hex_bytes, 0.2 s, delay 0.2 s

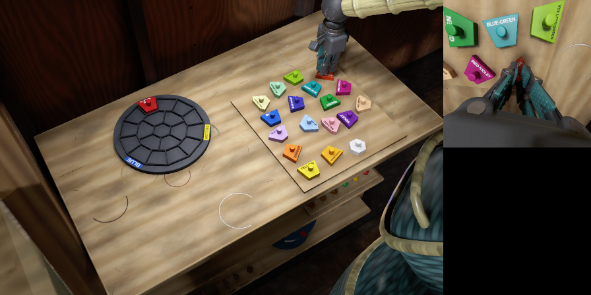R 281 1141 1120, 0 100 0, -36 0 93, 10. Base. Camera 1188, -3 81 58, 100 4 0

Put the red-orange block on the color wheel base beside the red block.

927820705800808939FFF800800800
